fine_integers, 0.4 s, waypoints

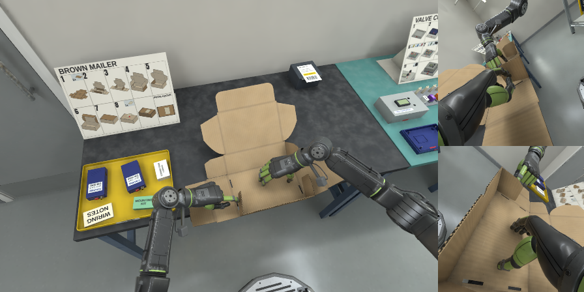R 519 -36 17, 0 1 -100, 13 99 1, 85, tips 15 -3 124, 21 96 125, 4 97 125, -12 97 122, -28 97 106. L 477 191 26, 2 -34 -94, -8 93 -35, 0, tips 33 -78 95, 29 -110 119, 5 -40 64, -10 -37 59, -22 -38 55. Base. Camera 198 252 848, 53 -11 -84, -22 -97 -1
51875,-3563,1661,2030,31317,191,8497,1532,-321,12447,2087,9643,12520,415,9709,12514,-1245,9710,12191,-2754,9741,10593,47711,19053,2580,-1297,30821,-5499,0,3309,-7835,9471,2887,-10988,11907,526,-3983,6400,-997,-3732,5895,-2198,-3782,5481,0,0,0

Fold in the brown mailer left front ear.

51824,-3768,582,2127,31436,-267,8791,1432,-321,12447,2083,9660,12517,211,10365,12607,-1242,9728,12189,-2770,9829,10583,47322,14171,1613,1436,31133,-5477,0,3303,-7860,9419,2839,-11190,11750,529,-3984,6390,-999,-3733,5882,-2147,-3728,5504,-3,8,-2
